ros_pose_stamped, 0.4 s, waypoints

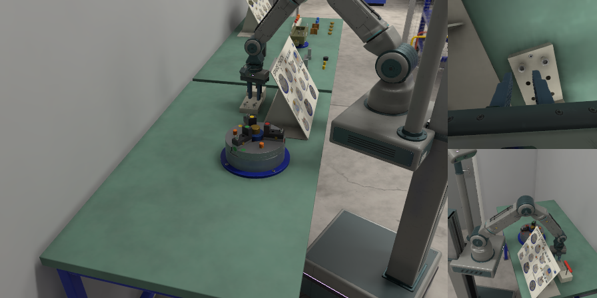R 577 106 913, 0 0 -100, 98 20 0, 29. Base. Camera -357 1366 1679, 56 -62 -55, -76 -65 -4
pose: {position: {x: 0.5773, y: 0.1059, z: 0.9132}, orientation: {x: 0.634, y: 0.773, z: 0.001, w: 0.001}}
gripper: {position: 0.0292}
base: {forward: 0.0000, left: 0.0000, turn_left: 0.000}

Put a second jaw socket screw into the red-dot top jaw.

pose: {position: {x: 0.5778, y: 0.1066, z: 0.8837}, orientation: {x: 0.634, y: 0.774, z: 0.001, w: 0.000}}
